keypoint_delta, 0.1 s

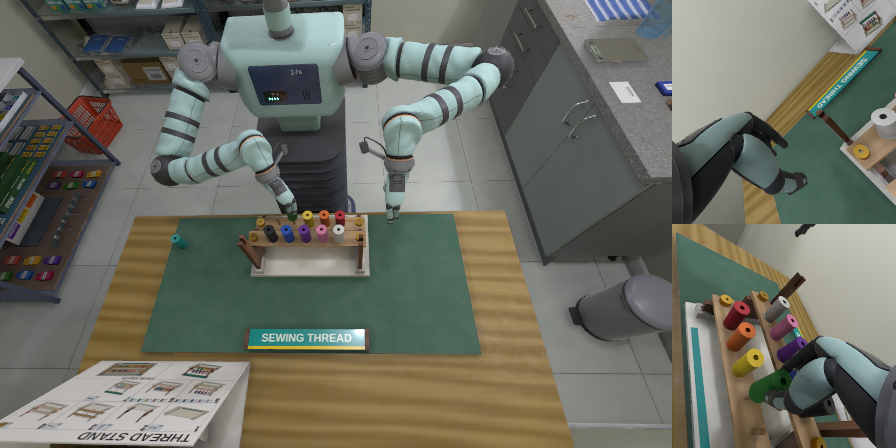R -171 746 458, 0 100 0, 57 0 -82, 13, tips 12 21 104, 12 55 105, 5 37 53. L 97 646 381, -1 100 0, 1 0 100, 25, tips 12 -13 104, 12 -65 105, 5 -36 62. Base. Camera 913, -5 88 48, 100 5 0

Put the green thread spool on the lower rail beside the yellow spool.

R499504500508501490494501511t502518495i503482494m500500500 L500500500499500496500500505t500500500m500500499
